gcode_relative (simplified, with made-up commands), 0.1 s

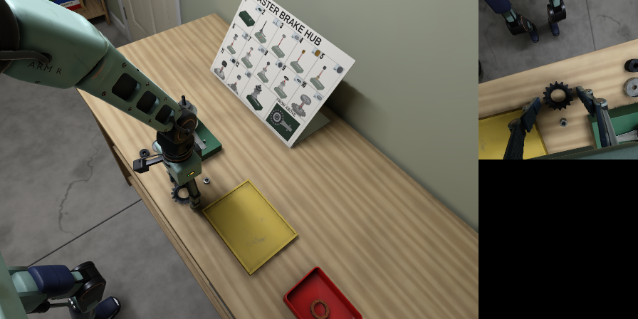R 474 29 872, 0 0 -100, 2 100 0, 85. Base. Camera 317 -296 1573, 40 37 -84, 77 -64 8

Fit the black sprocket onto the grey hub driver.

G91 G1 X0.0 Y0.0 Z0.0 A0.0 B0.0 C0.0 S45.4
